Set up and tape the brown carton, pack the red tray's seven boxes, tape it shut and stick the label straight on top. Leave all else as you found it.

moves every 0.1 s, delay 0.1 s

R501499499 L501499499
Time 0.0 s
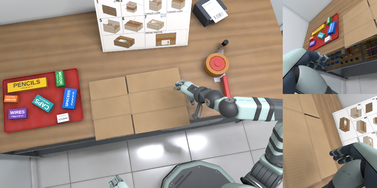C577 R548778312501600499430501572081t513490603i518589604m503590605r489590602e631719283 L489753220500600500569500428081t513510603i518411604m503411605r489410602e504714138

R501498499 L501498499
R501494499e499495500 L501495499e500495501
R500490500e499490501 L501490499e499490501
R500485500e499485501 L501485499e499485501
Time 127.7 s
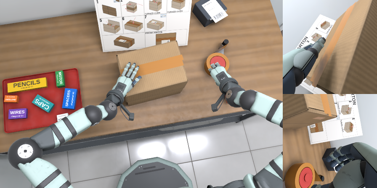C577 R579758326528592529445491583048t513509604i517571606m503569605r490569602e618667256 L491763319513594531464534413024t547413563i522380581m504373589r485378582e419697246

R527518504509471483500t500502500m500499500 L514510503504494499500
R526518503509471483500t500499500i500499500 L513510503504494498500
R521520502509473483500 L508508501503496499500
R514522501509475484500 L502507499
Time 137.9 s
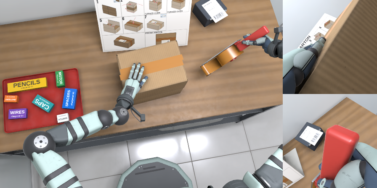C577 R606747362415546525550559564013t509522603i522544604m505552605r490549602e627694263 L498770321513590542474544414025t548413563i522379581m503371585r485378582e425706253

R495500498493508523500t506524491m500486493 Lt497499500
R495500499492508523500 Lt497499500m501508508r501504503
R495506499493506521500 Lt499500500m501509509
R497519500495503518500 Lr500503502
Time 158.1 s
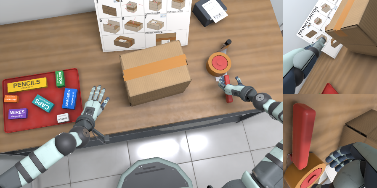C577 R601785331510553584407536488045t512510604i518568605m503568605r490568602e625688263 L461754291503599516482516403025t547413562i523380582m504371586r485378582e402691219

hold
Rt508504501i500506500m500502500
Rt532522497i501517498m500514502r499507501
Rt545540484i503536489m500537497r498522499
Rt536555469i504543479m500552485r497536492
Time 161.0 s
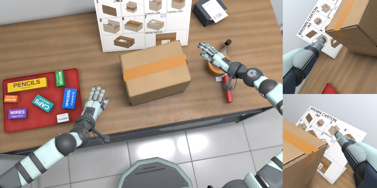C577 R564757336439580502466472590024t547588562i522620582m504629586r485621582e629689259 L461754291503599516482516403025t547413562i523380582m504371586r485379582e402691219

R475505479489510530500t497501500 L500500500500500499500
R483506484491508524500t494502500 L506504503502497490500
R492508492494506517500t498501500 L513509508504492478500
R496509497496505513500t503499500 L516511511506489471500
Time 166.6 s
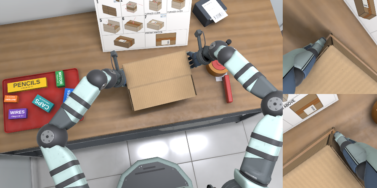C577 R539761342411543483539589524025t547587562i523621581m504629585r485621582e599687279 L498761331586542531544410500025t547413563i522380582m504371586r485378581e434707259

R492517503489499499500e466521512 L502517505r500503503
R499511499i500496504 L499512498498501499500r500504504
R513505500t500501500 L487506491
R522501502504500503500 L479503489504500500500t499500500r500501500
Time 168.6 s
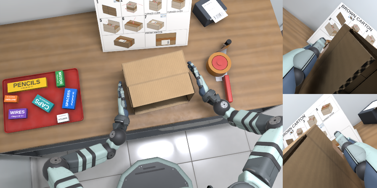C577 R548782329401503516516505599024t547587562i523620582m504629586r485622582e620727269 L497781314576503565565493424025t547413563i522380581m504371585r485378582e425752235

R487503494 L513504500
R488501496 L511501501
R490500497 L508500501
R491500497 L508499502t499499500
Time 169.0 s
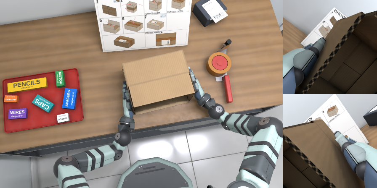C577 R543783327401500516516500599024t547587562i523620582m504629585r485622582e615735269 L501783315576500565565500424025t547413563i522380581m504371585r485378582e432758236

R493499497 L507499501
Rm499498502
Rr500497503 Lt500501501
Ri500498503r500497504 Lt501501502i500501502m500500501
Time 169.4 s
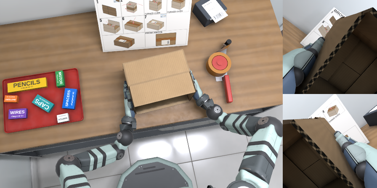C577 R542783326402500518518499598026t547588562i523622579m504631583r485624579e614735270 L502783315575500566566500425025t546412561i522378580m504371585r485378582e434758236

Rr500496504 Li500502502
R496494497i500497504 L503494500i500502502m500501502
R496486497t500500501i500498502r500496505 L503486500t501502502i500501501m500501501
R495480498496498499500m500497504r500497504 L503481500496502499500t500502502i500502502m500500499
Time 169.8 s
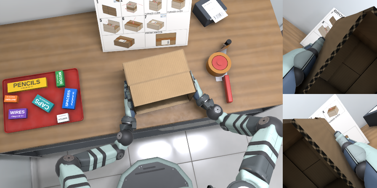C577 R542782326402500518518500598026t547588562i522622580m503631583r485623579e615735270 L502781315575500566566500425025t547412561i522379580m503370585r485378582e434758237

R493480497489498497500 L501481501489502497500t500501502m500501500
R492480497484499496500t501500500i500496504r501495506 L500481501484502496500t499501503i500502503m500501501
R492480496483499496500t500499500m501496506 L500481501483503496500t501502503
R492482497483498496500i501496505m501495506r501494506 L500483502483503496500t500502503i500502503
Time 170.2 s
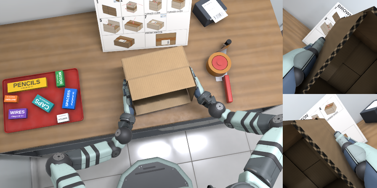C577 R542774327402508519520516597026t547587562i522622580m503631583r484624580e621723270 L502774316576507565565483426025t547412562i522379581m504371585r485378582e427751238

R492484498483498496500t497501500r501495506 L500485503483503496500i501502502
R491486499483498497500t498501500m501496505r501494507 L500486503483503496500e484474501
R491486499483498497500m501496505 L500487503482503496500e488476502
R491487499482498497500t499501500r501494506 L500488504482503496500i500501501
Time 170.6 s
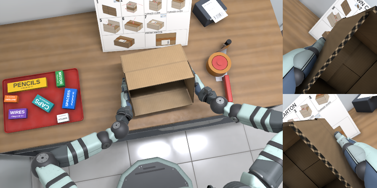C577 R540770328403518517523538590026t546588562i522621580m503631584r485623580e625709267 L500769317578517561562461431025t547413562i523380582m504371585r485378582e419740238

R490489500482498497500t501500500r501495506 L499491505483503496500t499501502
R490490501483498497500m501495505r502494506 L499493505483503496500
R490491502483498497500r502493507 L500493505482503496500i500501500
R491493503482499497500t501500500r502494506 L500494506482503496500t499500502i500501500
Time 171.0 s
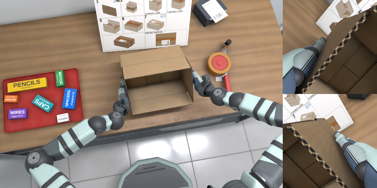C577 R539767329405528513527558577025t547587562i522621581m503630585r485622581e624699268 L498766320580526554558442442025t547413563i523380582m504371585r485378582e417731241

R491495504482499498500m501494506r501494506 L500497507482503496500t500501502i500501500
R490496504483499498500i501497503r501494506 L500499507482503496500t499500502i500501499
R490497504483499498500m501494506 L500499506482503496500i500501499
R491499504482499498500t499500500i501497503r501494506 L500501506482503495500i500500498
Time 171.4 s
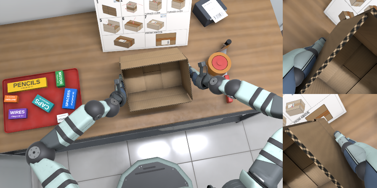C577 R538766331407536506532574560025t547587562i523620582m504629585r485621582e617691271 L496766323583535545553426459025t547413563i522380582m504371586r485378582e420724246

R491501505482499499500m501494506 L501504507482503495500t500501502i501499497e518495516
R491503506483499499500i500497502 L501505508482502496500t500501502i501499496
R491504506483500499500m500494506 L501506507482502496500t499501502i501498496
R490505506482500499500 L501507508483503495500t500502503i501498496
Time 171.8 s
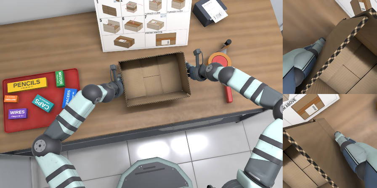C577 R536769334409541497536585539024t546587562i523619582m504628586r486621583e608688276 L495768326585540534548415479025t547413562i523379581m504371585r485378582e426721252

R491507506482500499500i500499502m500495506 L501509508483503495500i500500501
R491509506483500499500i500500501 L501510507483502496500t500501502i499502503
R491510506483500499500i500499502 L502511506482502496500t499501502i499502503
R492509504487500500500 L502509505487502496500
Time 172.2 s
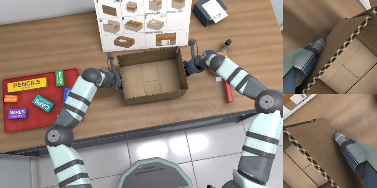C577 R534773338411543488541590516024t546587562i523620582m504629586r485621583e597691282 L493773330588543522544410501025t547413562i523379580m504371585r485378581e436717259

R493508501494500501500m500495505 L504507502
R494507498r501495505 L505507497i500501501r499501500
R495506497 L505509495i500501502
R499504498 L499508495t498500502m500502502r499502502
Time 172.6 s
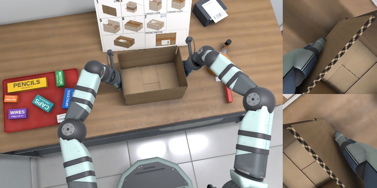C577 R534778339411544484543590508024t546587562i523620582m504629586r485621583e590696284 L493777332589543517542410508026t547413563i522379580m504370584r485377580e446715264

R508501501i499498502 L491504495r500500501
R515500502r500497504 L483501495i500501501m500502502
R520500502i500501499m500501500r500502499 L480499494i500499499m500500501r500500501
R515499500i500502498m500504496r499504496 L485498494t501500499m500499500
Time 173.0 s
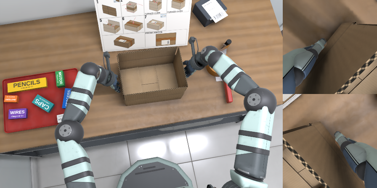C577 R537779340411542484541591508021t546587562i522618584m504624590r486617587e591697284 L489779331589542517541409508025t546413564i522380582m504372586r485377581e444717263

R507498499m500504496r499503496 L493498495t501500498r501500500
Ri500501499m500502497r500502497 L498499497t501499498i500499498m500499499r500501500
R500499499r500502498 Lm500499498
hold
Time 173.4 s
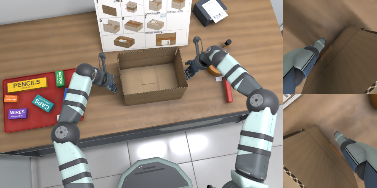C577 R541779340411542484541591508024t546587562i522620582m504627588r485621583e593697284 L485778330589542517541409507025t547413563i522379581m504371586r485379584e441716262

Li500499499r500501500
L500499497i500499499m500499498r500501500
R500499497 L500499496i500499498m500499498r500497496
L500500495i500499498
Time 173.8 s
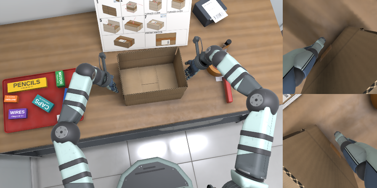C577 R541779340411542484541591508024t546587562i522620582m504627589r485622582e593697284 L485778330589542517541409507024t547412562i522379582m504373588r485383588e441716262

hold
Li500499499
L500499498i500498498
R500495498 L500496498501500500500i500499498
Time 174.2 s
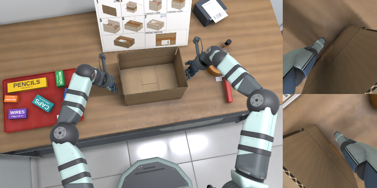C577 R541779340411542484541591508024t546587562i522620582m504627589r485622582e593697284 L485779329589542517541409508023t547412562i522380583m504373589r485381585e440717261

R500477494504501500500 L501479495508501501500i500498498
R501457489507502501500 L500460492515502503500i500499499
R501444485509502502500 L499447489520502504500i501500500
R502439483511501502500 L500441488523502503500i500501501
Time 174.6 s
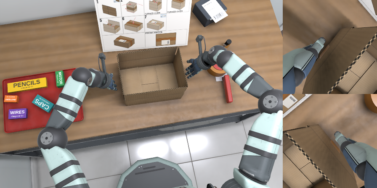C577 R541770338410542487541591512024t546587562i522620582m504627589r485622582e599690281 L485770329589542520543410497024t547412562i522378580m504373589r485381585e431715257

R502438484511502501500e525470474 L501440489524502503500i501500500r500501500
R502438486510502501500 L501441491524502504500i500501500r500498497
R491448486507501501500 L511449498517502503500
R475462484 L526462508508501501500e515486513
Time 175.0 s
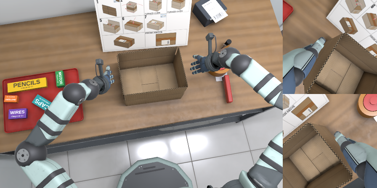C577 R542740332409541498539588526024t546587562i522620582m504627589r485622582e610676269 L486742324587537533548421463023t547412562i523380582m504373589r486382587e418709247

R460479483501500500500 L541479516i500499500e532489526
R451494483 L549494519e540493529
R448502481 L553501518e543496527
R447503480 L553503517i499500500e545498524
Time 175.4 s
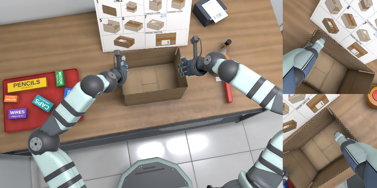C577 R524734325409541499539588528024t546587562i522620582m504627589r485622582e606670268 L504735331587536534548422460024t547412562i523379581m504373589r486381586e429704255

R456509483 L543510512
R472520488 L527521507
R482528493 L516528504i500500499
R484530495 L514530504
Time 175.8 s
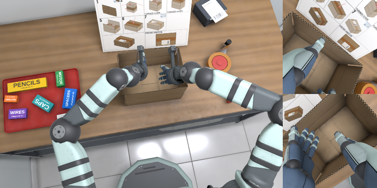C577 R508740319409541499539588528024t546587562i522620582m504627589r485622582e595670273 L520741336587536534548422460023t547412562i522380582m504373589r486381586e444705263

R489523488 L510522511i501500500
R497510476 L503510521i500501500
R502502468 L499501527
R504500466r499501499 L497499528
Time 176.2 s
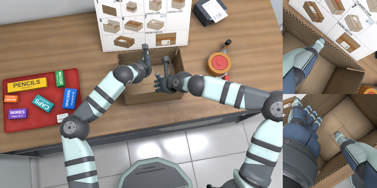C577 R505748312409541498539588528024t546587562i522620582m504627588r486622582e593673275 L523749344587536533548422460022t547412562i522382585m504373589r486381586e450709265

R502497481 L497496514i502496495
R500491504 L498491493501500500500i504494493
R499487520r496499501 L498486479i504494492
R498486524r496499500 L498485473i505495493e481501496
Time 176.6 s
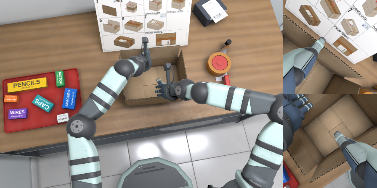C577 R506746308408540499538588528024t546587562i522620582m504627588r488623581e595671274 L523748348587536533548422460022t547412562i517383585m504373589r486381585e455707266

R507478524r497499500 L491477472i505499498
R521465522r499500500 L479466474i502500500
R537467521r501500500 L464467475
R549484521 L453483473i499500500
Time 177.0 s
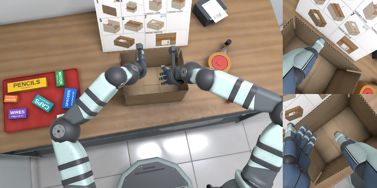C577 R511734320409541498539588528024t546587562i522620582m504627588r484622581e596669271 L516736336587536534548422459022t547412562i523382584m504373589r486381585e444704263

R554497523 L446496474
R554500525 L444501475e456509472
R540500518 L458501481i500500499
R518500507500500500500 L481499490
